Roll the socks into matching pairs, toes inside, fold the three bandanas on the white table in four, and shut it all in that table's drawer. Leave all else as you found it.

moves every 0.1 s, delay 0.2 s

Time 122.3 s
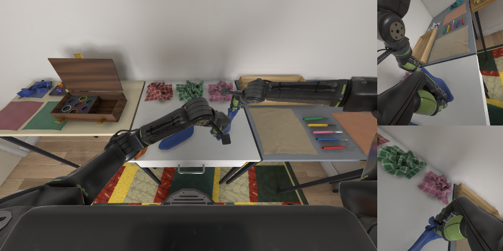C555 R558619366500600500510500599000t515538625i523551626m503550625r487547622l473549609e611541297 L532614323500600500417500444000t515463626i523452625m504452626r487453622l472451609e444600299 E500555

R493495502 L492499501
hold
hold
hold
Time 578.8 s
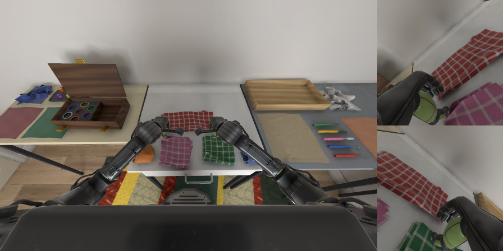C555 R532634338500600508499492600036t515521624i521572625m504572625r487572622l473574609e594613270 L473634337500600507501507400035t515478624i521428626m504428625r487428622l472426609e418618264 E500555

hold
R500500499
R500500500t500498500i500502500m500503500r500503500l500503500 L500500499t500503500i500498500m500498500r500497500l500497500
R499498504500496500500 L500498500500504500500
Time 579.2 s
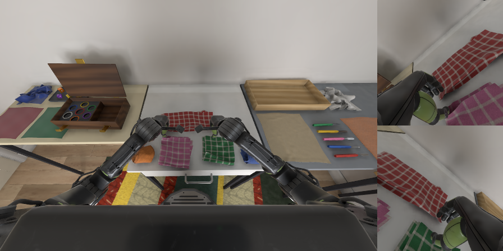C555 R532632337500600505499495600036t515521624i521572625m504572625r487572622l473574609e593613271 L473632337500600505501505400035t515478624i521428626m504428625r487428622l472426609e419618266 E500555

R499496507500492500500m500502500l500502500 L501496500500508501500m500498500
R498495509500491500500 L501495501501509501500
R498495510499490500500 L502495501501510501500
R497494511499489501500e507489513 L502494501500511501500
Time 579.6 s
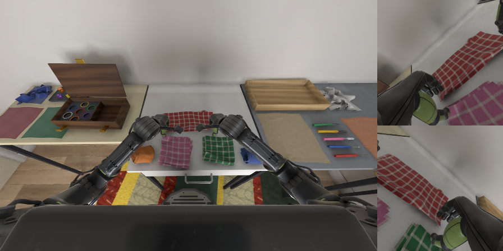C555 R532631340499600505492495600040t515520624i521574625m504574625r487575622l472577609e594612272 L474631337499600505493505400039t515481624i521426626m504426625r487425622l472423609e418617267 E500555

R497494511500489501500 L503494501500511501500
R496494511500488500500 L503495501500512501500
R495494512499487500500 L504495501500513501500
R494495513499486501500 L505495502501514501500
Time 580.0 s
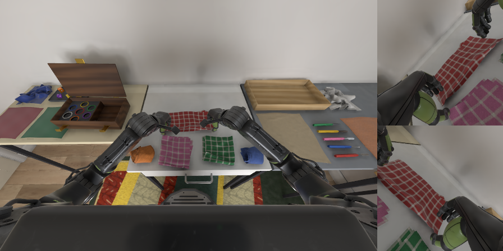C555 R530628345499600504476496597040t515520624i521574625m504574625r487575622l472577609e596608277 L475628338499600506477505403040t515481624i521426626m504426625r487425622l472423609e415614269 E500555

R494495514500485501500 L506495503501515501500
R493496514499484501500 L506496503500516501500
R492496514499483501500 L507496503500517501500
R490497514499482501500 L508497503500517501500
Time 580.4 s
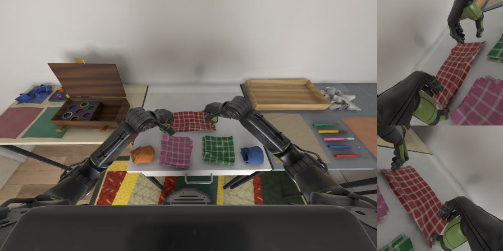C555 R528625351498600502455497589040t515520624i521574625m504574625r487575622l472577609e597604282 L477626339498600507456505410040t515481624i521426626m504426625r487425622l472423609e412611272 E500555

R490498514499482500500 L509498503501518502500
R490499513500482500500 L509499503501518502500
R489499512500482501500 L510500503501518501500
R487501512499482501500 L511501504501518501500
